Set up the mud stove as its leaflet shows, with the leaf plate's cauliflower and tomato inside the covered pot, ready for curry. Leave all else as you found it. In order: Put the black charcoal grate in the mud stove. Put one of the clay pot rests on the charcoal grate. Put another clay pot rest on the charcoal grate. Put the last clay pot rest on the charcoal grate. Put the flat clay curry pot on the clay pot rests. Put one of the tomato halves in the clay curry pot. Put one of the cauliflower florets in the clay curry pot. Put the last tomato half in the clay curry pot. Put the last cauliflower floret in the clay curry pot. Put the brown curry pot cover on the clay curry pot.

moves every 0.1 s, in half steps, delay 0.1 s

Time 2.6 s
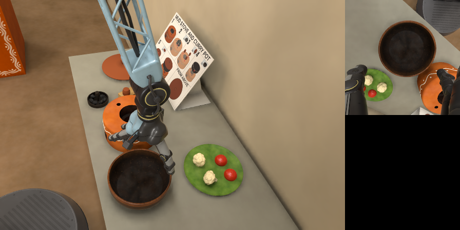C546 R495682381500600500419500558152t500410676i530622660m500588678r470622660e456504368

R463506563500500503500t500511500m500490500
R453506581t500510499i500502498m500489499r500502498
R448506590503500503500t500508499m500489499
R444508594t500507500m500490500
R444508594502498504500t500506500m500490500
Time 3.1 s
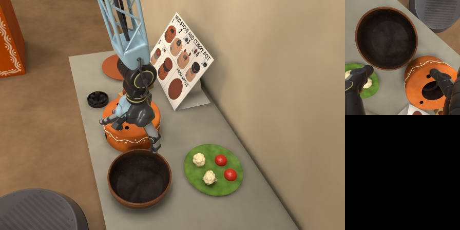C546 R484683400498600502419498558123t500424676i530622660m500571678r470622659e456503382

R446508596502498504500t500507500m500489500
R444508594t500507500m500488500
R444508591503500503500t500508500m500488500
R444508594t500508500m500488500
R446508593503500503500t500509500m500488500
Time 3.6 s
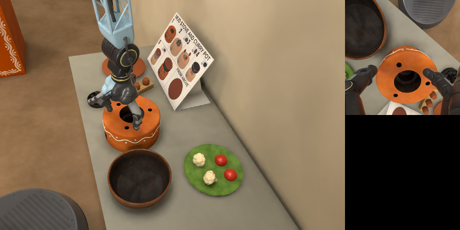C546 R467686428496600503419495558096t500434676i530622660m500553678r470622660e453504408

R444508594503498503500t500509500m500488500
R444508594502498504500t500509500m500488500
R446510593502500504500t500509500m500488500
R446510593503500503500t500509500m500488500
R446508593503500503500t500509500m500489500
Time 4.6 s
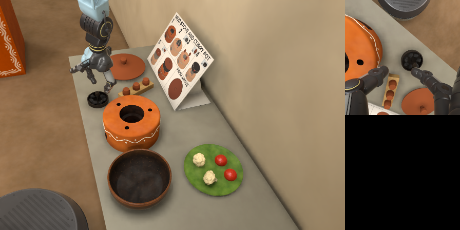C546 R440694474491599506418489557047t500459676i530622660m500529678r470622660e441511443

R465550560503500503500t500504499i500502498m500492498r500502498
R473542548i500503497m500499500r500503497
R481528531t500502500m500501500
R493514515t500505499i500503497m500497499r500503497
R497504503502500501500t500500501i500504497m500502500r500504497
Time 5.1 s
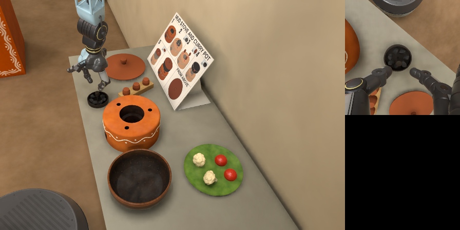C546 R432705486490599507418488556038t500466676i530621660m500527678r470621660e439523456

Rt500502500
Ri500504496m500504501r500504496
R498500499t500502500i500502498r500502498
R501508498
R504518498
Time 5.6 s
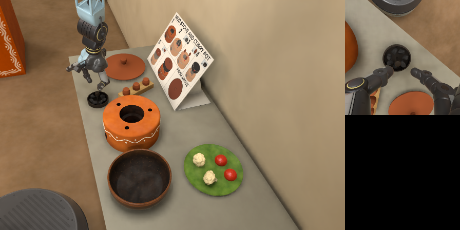C546 R432705487489599508419487556037t500468676i530625657m500528678r470625657e440523456

R507532498
R507544498
R505544497
R503536497
R500524500t500504500m500496500
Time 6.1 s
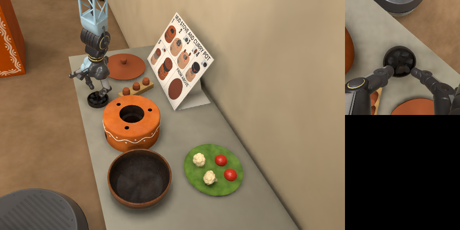C546 R434715486489599507419487556036t500469676i530625657m500529678r470625657e443532458

R500514500t500507500m500493500
R500506500t500510500m500490500
Rt500512500m500488500
Rt500501500m500498500
R500500500t500505499i500497503m500493498r500497503
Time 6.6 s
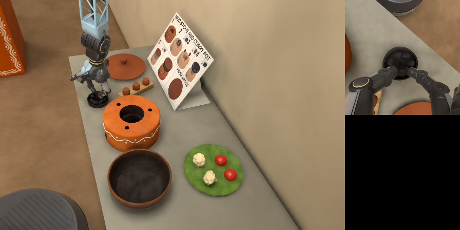C546 R434718486489599507419487556016t500479676i530625657m500518678r470625657e444535460

Rt500508497i500493506m500487495r500493506
Rt500513496m500482493
Rt500511496i500493506r500493506
Rt500511496i500492506r500492506
Ri500492506r500492506
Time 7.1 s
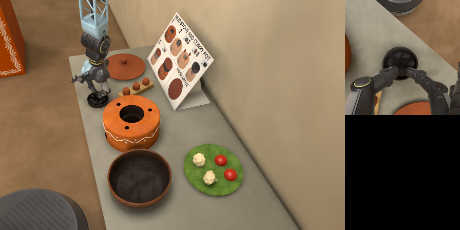C546 R434718486489599507419487556012t500481675i530618663m500516677r470618663e444535460

R500494500i500492506r500492506
R501486498i500492505r500492505
R504468495
R509448489
R518428481i500496502r500496502
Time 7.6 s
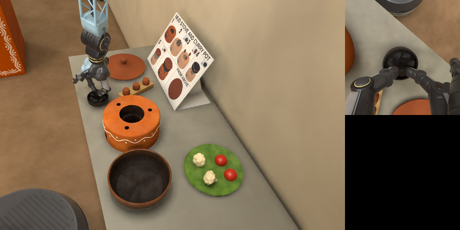C546 R434713485489599508419487556012t500481675i530606671m500516677r470606671e443532458

R525416474i500494503r500494503e493424450
R530410470e491418440
R533410467i500495503r500495503e494424432
R538418461i500495502r500495502e499434426
R546432455e506448424
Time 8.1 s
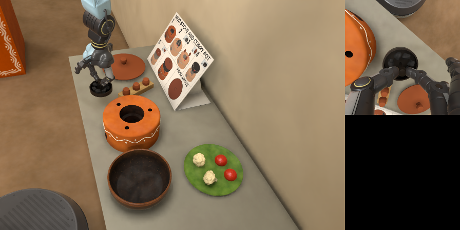C546 R442691478490599508418487556012t500481675i530599675m500516677r470599675e442513444

R552454447e518468426
R561476436i500498501r500498501e529486428
R568490432e536498429
R572496430e536504429
R570500429e535508430
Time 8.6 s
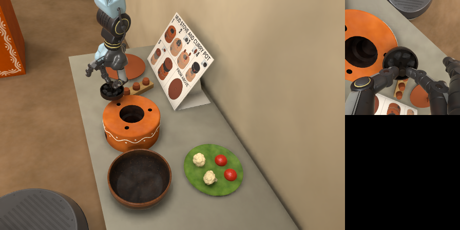C546 R458682462489599508418487556012t500481675i530595676m500516677r470595676e447504424

R569502427e534510432
R564504433e530512439
R557508441e525514448
R543508458e518514463
R526506472498500499500e511510478
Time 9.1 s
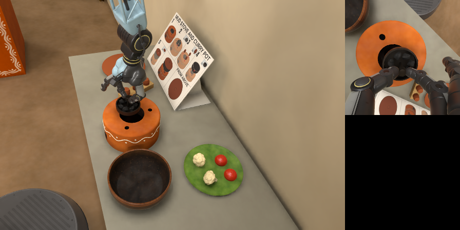C546 R475684445489599508419486556012t500481675i530594677m500516677r470594677e456507407

R513502488e505504491
Re501502498
R500498500
hold
hold
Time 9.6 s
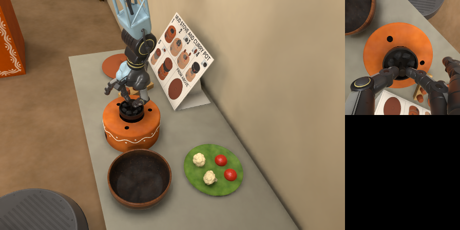C546 R477685443489599507418487556012t500481675i530594677m500516677r470594677e458509403

R500500500
R500504503
R500510506
R500516506
R499520504
R499522502
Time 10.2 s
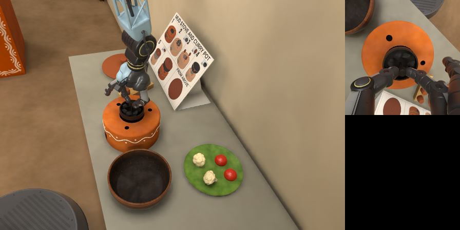C546 R477687443489599507418487556012t500481675i530594677m500516677r470594677e459511405

R500526500
R502530501
R500534500
R498536499
R498532499
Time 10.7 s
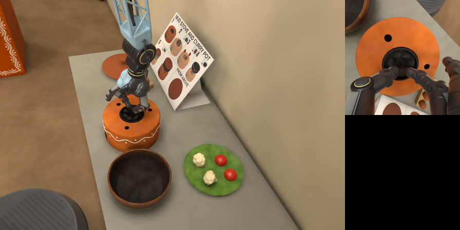C546 R478696444489599507418487556012t500481675i530594677m500516677r470594677e463518408

R500528500
R502520501
R500512500
hold
R498500499
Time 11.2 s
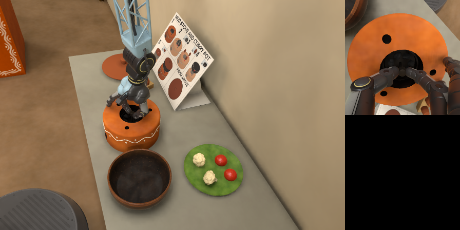C546 R478703444489599507418487556012t500481675i530594677m500516677r470594677e466524410

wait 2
Rt500507497m500489496
Rt500502499m500497499
R500498500t500499500m500501500
hold
Rt500499500m500501500
Rt500499500
Rt500496500m500503500
Rt500491500i500513493m500508500r500513493
Rt500489500i500519490m500511500r500519490
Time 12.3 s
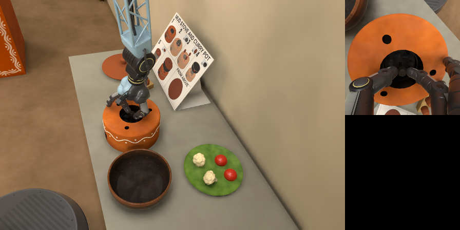C546 R477702444489599507418487556019t500477676i530594677m500519678r470595677e466523410

Rt500488500i500523486m500513500r500523486
Rt500492500i500516489r500516489
Ri500511491r500511491
Rt500499500i500509492m500501500r500509492
R500492500t500497500m500503500
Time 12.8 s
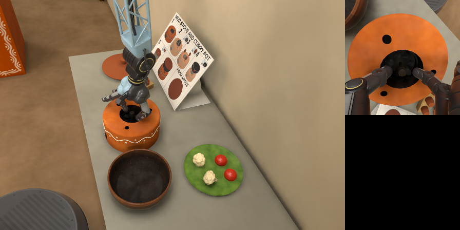C546 R477702444489599507418487556045t500465676i530619662m500533678r470619662e466523410

R500482500i500505496r500505496
R499468504i500505496r500505496
R501458514
R504452535498500499500i500501499r500501499
R506456555i500501499r500501499
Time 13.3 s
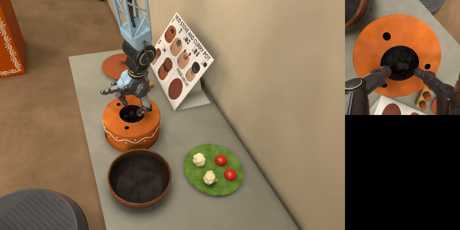C546 R478695446490599507418487556049t500463676i530624658m500535678r470624658e463518409

R508472575498500499500e473486553
R512488586497502497500e478502570
R511506596e484520575
R511520598498500496500e488534579
R511530598498500496500
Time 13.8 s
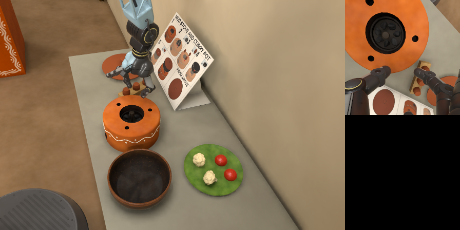C546 R480691467491599505419490557050t500462676i530623658m500536678r470623658e457516423

R513532600498500496500
R513534600498500496500
R513534600498502496500
R512534601498502496500
R511534598500500494500
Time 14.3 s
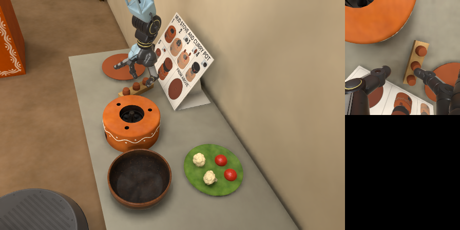C546 R484700494494600503419493558050t500462676i530623658m500536678r470623658e454529443

R512532591
R511526583501500496500
R508518559500500497500
R505512538500500497500
R501506517
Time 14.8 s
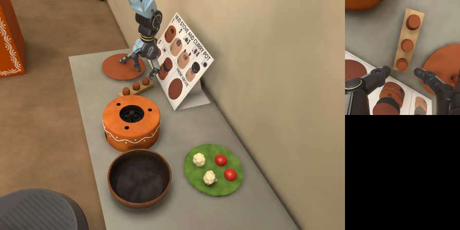C546 R486707515496600502419496558050t500462676i530623658m500536678r470623658e450544457

hold
hold
R501510498
R503522500
R503536500
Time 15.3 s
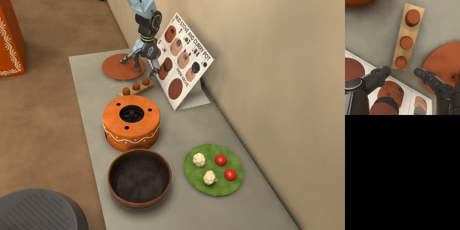C546 R486709516497600502419496558050t500462676i530623658m500536678r470623658e450546459

R503544500
R501542498
R500532500t500502500m500499500
R500520500t500505500m500495500
R500512500t500509500m500492500
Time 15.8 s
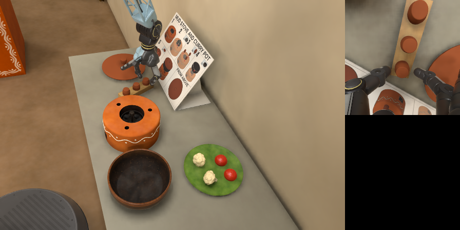C546 R487719516497600502419496558049t500463676i530623658m500535678r470623658e451554460

Rt500511500m500489500r500501499
Rt500501500i500501499m500498500
Rt500505499i500499500m500493498r500499500
Rt500509497i500496504m500487496r500496503
Rt500513496i500493506m500482494r500493506
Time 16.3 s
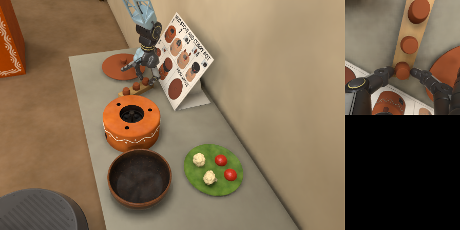C546 R487720516497600502419496558031t500471676i530620661m500525677r470619662e451556460

Ri500492506m500484495r500493505
Ri500492506r500495504
Ri500493505r500495503
Ri500493504r500494504
R500494500i500494504
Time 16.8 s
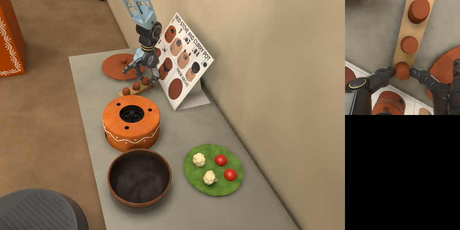C546 R487720516497600502419496558029t500472675i530610669m500525677r470609669e451556460

R500484500i500495503r500494504
R500470500i500494503
R500460497i500496502
R501452490i500496502r500499500
R501448477i500496502r500501499
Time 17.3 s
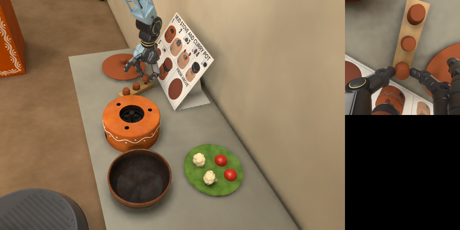C546 R487713516497600502419496558029t500472675i530602673m500525677r470604673e451551459

R505448454500502500500r500500499e499442473
R508450431499504502500i500496502r500497501e504438461
R511450412499504502500
R511450402i500497501r500494503
R512452398500504500500
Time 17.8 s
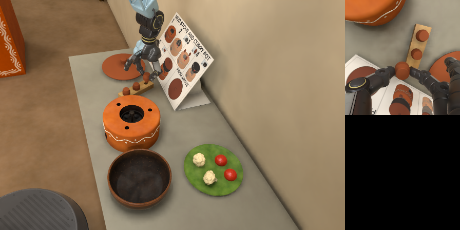C546 R489700500498600502420497560029t500472675i530598675m500525677r470601673e451535450

R511452400r500495502
R511454402499504502500
R513458401
R511470400499504502500
R510484401499504502500
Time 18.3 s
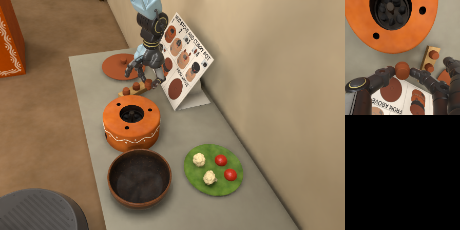C546 R492688473498600503422497562029t500472675i530595676m500525677r470595676e454519432

R509502408
R509514418499502502500
R506518440
R504514461500502500500
R503506484
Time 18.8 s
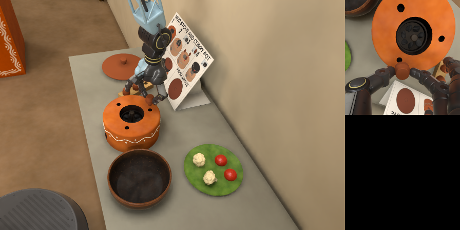C546 R495690451497600503423496564029t500472675i530595676m500525677r470595676e459516417

R501502496
hold
hold
R500502500
R503506500498500499500
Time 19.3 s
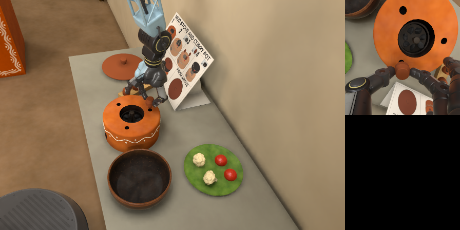C546 R495690451497600503423496564029t500472675i530595676m500525677r470595676e459516417

R503514500
R502518501
R500522500
R498524499
R498524499
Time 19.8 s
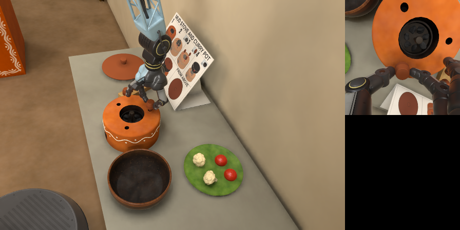C546 R495695451498600502423497564029t500472675i530595676m500525677r470595676e460519419

R500520500
R500516500
R500510500
hold
hold
